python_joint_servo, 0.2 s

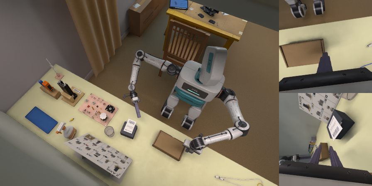R joints 65 93 -89 110 -7 26 -11, 488 -309 843, 65 67 -35, -24 -25 -94, 33. L joints 113 27 -113 78 111 -81 47, 546 161 869, 4 0 -100, -1 100 -1, 0. Torso joints 232. Base. Camera 925 -66 2233, -41 -23 -89, -51 86 1
right.servo_j([1.135, 1.623, -1.561, 1.919, -0.116, 0.448, -0.198])
right.gripper.move(0.033)
left.servo_j([1.969, 0.466, -1.979, 1.369, 1.943, -1.410, 0.818])
left.gripper.move(0.000)
torso.move(0.232)
base.move(0.000, 0.000, 0.000)

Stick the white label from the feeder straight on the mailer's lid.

right.servo_j([1.173, 1.692, -1.717, 1.939, 0.383, 0.399, -0.629])
left.servo_j([1.948, 0.437, -1.980, 1.244, 1.962, -1.457, 0.729])
